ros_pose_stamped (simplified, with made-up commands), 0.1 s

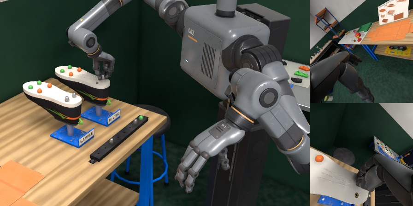R 315 -440 196, 1 0 -100, -93 -37 -1, 8, tips 16 33 124, 24 56 125, 6 59 125, -13 41 58. L 413 472 382, 0 0 -100, -100 0 0, 96, tips 17 13 122, 29 -106 123, 6 -107 125, -18 -107 121. Base. Camera 879 1078 978, -42 -77 -49, -89 45 5
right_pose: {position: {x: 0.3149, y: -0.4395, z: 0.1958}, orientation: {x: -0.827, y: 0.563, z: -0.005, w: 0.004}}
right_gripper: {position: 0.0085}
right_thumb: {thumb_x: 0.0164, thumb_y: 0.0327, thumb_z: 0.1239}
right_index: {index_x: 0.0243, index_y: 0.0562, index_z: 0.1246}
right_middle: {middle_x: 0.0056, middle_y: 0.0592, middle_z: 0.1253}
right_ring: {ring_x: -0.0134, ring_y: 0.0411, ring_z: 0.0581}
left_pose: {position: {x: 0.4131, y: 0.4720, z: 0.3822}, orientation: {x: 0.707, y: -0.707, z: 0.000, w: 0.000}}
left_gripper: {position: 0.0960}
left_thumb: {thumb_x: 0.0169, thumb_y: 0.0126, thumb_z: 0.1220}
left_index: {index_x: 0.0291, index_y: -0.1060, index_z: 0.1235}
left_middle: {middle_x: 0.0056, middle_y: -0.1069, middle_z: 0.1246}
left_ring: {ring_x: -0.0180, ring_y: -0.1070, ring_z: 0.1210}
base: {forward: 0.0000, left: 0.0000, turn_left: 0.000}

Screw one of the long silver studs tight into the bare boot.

right_pose: {position: {x: 0.3126, y: -0.4393, z: 0.1947}, orientation: {x: -0.653, y: 0.757, z: -0.002, w: 0.002}}
right_gripper: {position: 0.0000}
right_thumb: {thumb_x: 0.0183, thumb_y: 0.0472, thumb_z: 0.1198}
right_index: {index_x: 0.0243, index_y: 0.0503, index_z: 0.1226}
right_middle: {middle_x: 0.0056, middle_y: 0.0512, middle_z: 0.1213}
right_ring: {ring_x: -0.0133, ring_y: 0.0413, ring_z: 0.0578}
left_pose: {position: {x: 0.4127, y: 0.4720, z: 0.3824}, orientation: {x: 0.707, y: -0.707, z: 0.000, w: 0.000}}
